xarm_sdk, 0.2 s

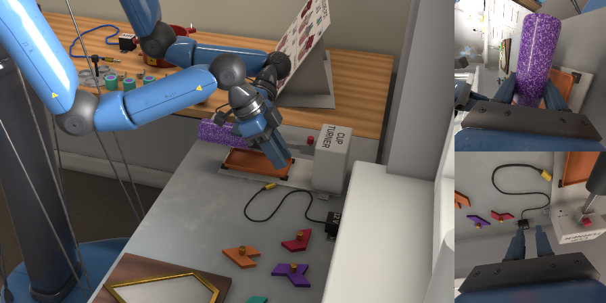R 601 -57 133, 54 0 -84, 1 100 1, 24. L 468 75 80, -19 -85 -49, 1 50 -87, 55. Base. Camera 788 -1021 820, -25 79 -57, 95 30 0
right.set_servo_cartesian([600.9, -56.5, 133.1, 179.3, 32.8, 179.2])
right.set_gripper_position(219)
left.set_servo_cartesian([468.3, 75.0, 80.2, -119.7, -4.8, 170.2])
left.set_gripper_position(499)
base.move(0.0, 0.0, 0.0)

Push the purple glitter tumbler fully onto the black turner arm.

right.set_servo_cartesian([602.9, -56.7, 131.6, 179.3, 32.7, 179.2])
left.set_servo_cartesian([486.8, 75.8, 81.9, -119.8, -4.1, 170.9])
left.set_gripper_position(411)
